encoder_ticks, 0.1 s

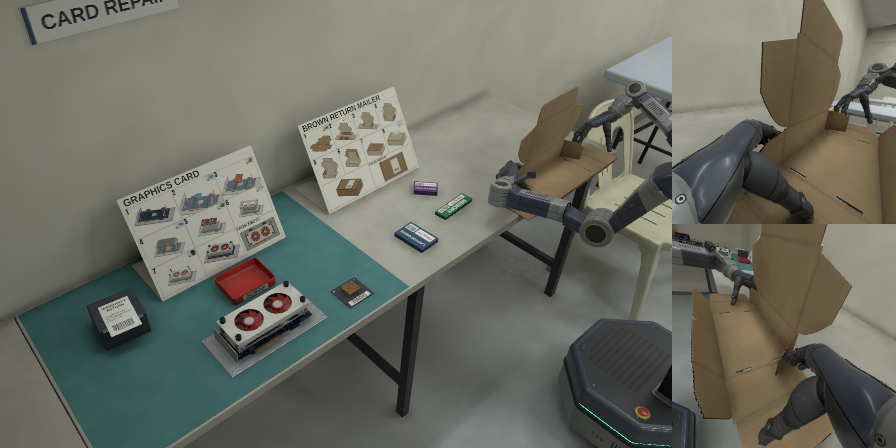R joints 29 38 -14 68 57 -98 -42, 524 -209 847, -24 35 -91, 71 70 8, 96, tips 15 -12 123, 21 106 124, 4 107 125, -13 107 122, -28 104 102. L joints 25 36 -13 49 83 -82 -48, 569 139 834, -15 -77 -62, -80 46 -38, 96, tips 21 12 123, 21 -95 127, 4 -106 126, -13 -107 122, -28 -104 102. Torso joints 549. Base. Camera -289 1687 1988, 60 -50 -63, -64 -77 0
2374,2486,1888,2818,2694,936,1571,96,15,-12,123,21,106,124,4,107,125,-13,107,122,-28,104,102,2330,2463,1903,2602,2991,1118,1501,96,21,12,123,21,-95,127,4,-106,126,-13,-107,122,-28,-104,102,549,0,0,2048

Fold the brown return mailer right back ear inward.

2344,2419,1877,2930,2645,972,1676,96,15,-12,123,21,105,124,4,107,125,-13,107,122,-28,104,102,2325,2458,1909,2580,3003,1122,1453,96,-2,14,119,22,-96,127,4,-106,125,-13,-107,122,-28,-104,102,548,0,0,2048
